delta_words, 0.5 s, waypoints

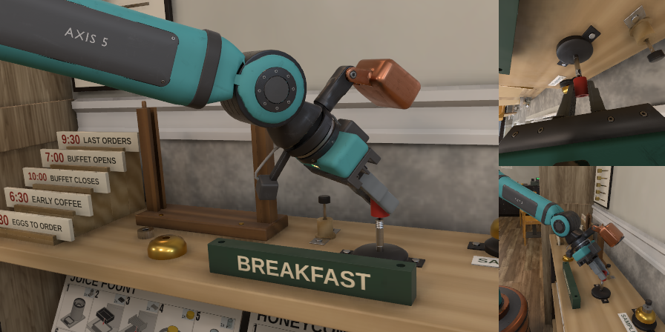R 159 187 650, 66 70 26, -36 0 93, 22. Camera 1129, -1 20 98, 100 7 0

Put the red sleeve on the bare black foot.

R left 2 down 6 near 2 close 22
